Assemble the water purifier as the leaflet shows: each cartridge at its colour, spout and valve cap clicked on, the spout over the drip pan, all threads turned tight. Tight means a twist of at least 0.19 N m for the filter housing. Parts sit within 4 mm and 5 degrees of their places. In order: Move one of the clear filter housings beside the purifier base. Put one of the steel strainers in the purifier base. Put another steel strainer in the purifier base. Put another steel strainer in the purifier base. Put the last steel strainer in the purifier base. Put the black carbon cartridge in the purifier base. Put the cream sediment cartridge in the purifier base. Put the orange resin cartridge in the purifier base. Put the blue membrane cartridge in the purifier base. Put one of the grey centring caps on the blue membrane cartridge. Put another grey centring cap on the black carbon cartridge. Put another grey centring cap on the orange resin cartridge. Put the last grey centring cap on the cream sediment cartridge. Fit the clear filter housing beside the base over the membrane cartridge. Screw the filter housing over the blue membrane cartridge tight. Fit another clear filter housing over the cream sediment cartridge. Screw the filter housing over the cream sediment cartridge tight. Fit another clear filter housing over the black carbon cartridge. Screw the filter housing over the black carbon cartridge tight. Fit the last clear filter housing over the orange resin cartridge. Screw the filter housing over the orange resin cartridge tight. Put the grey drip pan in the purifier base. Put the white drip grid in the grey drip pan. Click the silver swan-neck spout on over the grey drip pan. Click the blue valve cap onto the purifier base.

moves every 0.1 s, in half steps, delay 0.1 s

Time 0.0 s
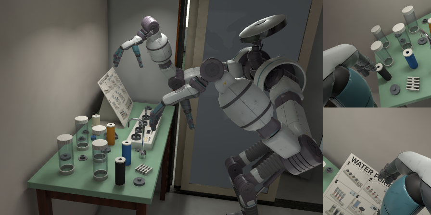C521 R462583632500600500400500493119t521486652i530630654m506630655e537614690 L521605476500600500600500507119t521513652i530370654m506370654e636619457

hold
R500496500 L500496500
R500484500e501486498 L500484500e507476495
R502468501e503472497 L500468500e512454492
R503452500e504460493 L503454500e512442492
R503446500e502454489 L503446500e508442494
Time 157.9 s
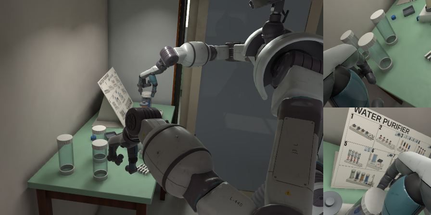C521 R491619617499600497423502564032t521522653i522594654m509555579e615561655 L478635446500600500574500433018t524469633i525414636m509446593e563600337

R500500500504606498500e392564474
R500500500503602497500
R498498499504570495500
hold
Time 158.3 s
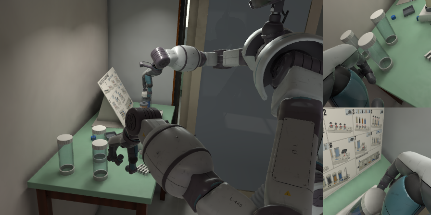C521 R491619617497600498478501598033t521522653i522594654m509555579e597572650 L478635445500600500574500433018t524469633i525414636m509446593e563601337

R500498500503506497500
hold
Rt503524495i503476495m500500499
R500498500501504498500t501509499i501491499
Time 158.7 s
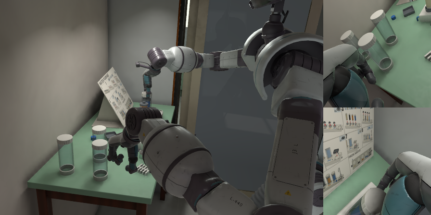C521 R491619617498600499481501598033t521521653i522594654m509555579e596573649 L478634446500600500574500433018t524469633i525414636m509446593e563601337

R500498500500506500500t499500500i500501500m500500501
R500500500500502500500t499500500m500500501
R500500500500492500500t500499500i500501500
R500500500500456500500
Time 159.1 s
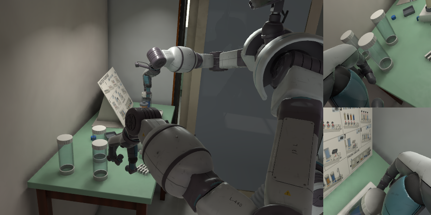C521 R491619617499600499481501598036t521519653i522596655m509555580e595573649 L478635445500600500574500433018t524469633i525414636m509446593e563601337

R500500500500416500500t500498500i500502500
R504500501500392500500t500497500i500503500e610430533
R504498501499388502500t500497500
R502498501497396503500i500501500m500500501
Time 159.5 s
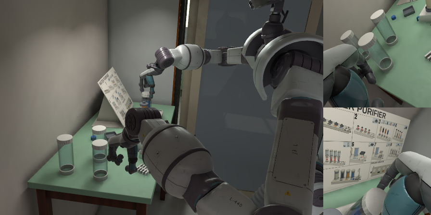C521 R491619617501600500424501565040t521517653i521599655m509555580e613562655 L478634446500600500574500433018t524469633i525414636m509446593e563600337

R500498500496406502500t500499500m500499506
R499498502496414502500t500501500m500498509
R499498502495422503500m500499509
R499500502495426503500m500500507
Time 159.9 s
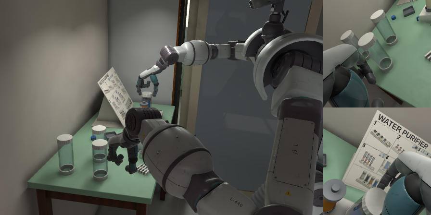C521 R491619616502600500400502508039t521516653i521599655m509553588e623555656 L478635445500600500574500433018t524469633i525414636m509446593e563600337

R500500500496430502500t500501500
R500500500499430502500m500501503
R499500502499430502500
R499500502497428500500e470514498
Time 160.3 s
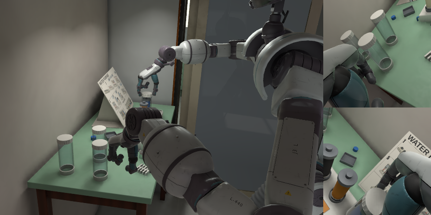C521 R491619617501600500409501459039t521517653i521599655m509554593e623556656 L478635446500600500574500433018t524469633i525414636m509446593e563601337

R500500500498424499500
R498500499498418499500
R498502499498410499500
R498500499500400497500
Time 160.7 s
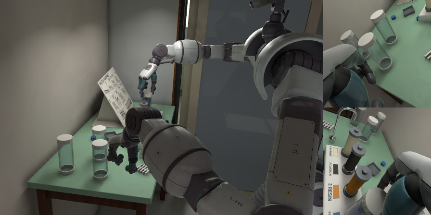C521 R491619617501600501446501416039t521517653i521599655m509555593e612562655 L478635446500600500574500433018t524469633i525414636m509446593e563600337

R500500497500392497500e389542475
R500500497500388497500
R498498499501404496500
R498498499501444496500
